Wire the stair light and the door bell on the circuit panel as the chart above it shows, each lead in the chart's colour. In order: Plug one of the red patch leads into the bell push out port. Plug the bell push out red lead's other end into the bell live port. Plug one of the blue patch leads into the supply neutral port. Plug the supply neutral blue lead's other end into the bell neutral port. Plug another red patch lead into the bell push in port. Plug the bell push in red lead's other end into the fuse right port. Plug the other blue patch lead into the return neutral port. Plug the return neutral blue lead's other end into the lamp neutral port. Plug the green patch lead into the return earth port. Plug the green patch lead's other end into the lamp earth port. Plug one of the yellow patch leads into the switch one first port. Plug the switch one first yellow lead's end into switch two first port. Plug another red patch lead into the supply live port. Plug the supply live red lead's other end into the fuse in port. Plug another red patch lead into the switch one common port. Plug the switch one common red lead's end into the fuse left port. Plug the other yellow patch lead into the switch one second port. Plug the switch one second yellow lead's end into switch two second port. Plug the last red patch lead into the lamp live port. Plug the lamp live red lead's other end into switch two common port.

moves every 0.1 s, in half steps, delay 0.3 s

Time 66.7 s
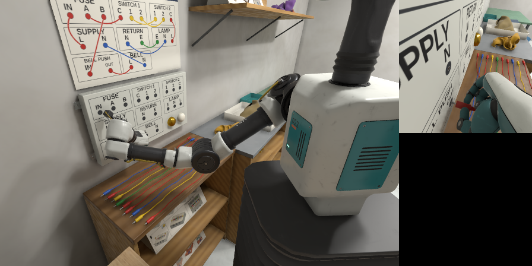C528 R428614438460586533565501576001t518535606i519556608m506545563r490543556l478542551e507595392

R498494502t503519489i504482488
R496496504m500500499r500500499l501500500
R493496505i504482487l500501499
R491496507500500500500
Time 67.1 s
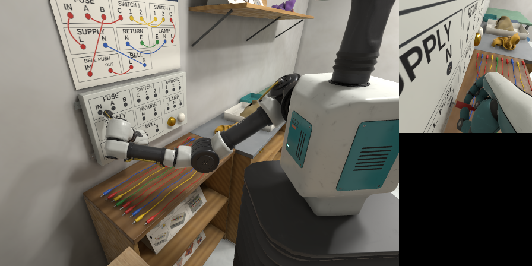C528 R428614439461586532564501577001t517535606i518556608m506545564r490543557l478542551e507594393

R493496505
R493494505
R491496507500500500500
R491496507
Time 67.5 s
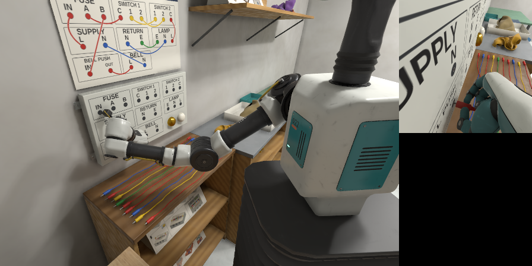C528 R427614439461587531564501577000t517535606i519556608m507545563r490543556l478542551e506593393

R491496507
hold
hold
hold
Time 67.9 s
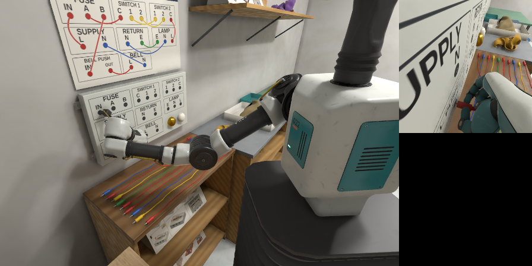C528 R426614440461587531564501577000t516536606i519556608m507545563r490543556l478542551e505592394

hold
hold
R500494498t503513493i503486490
R504496496t501505498i501495497
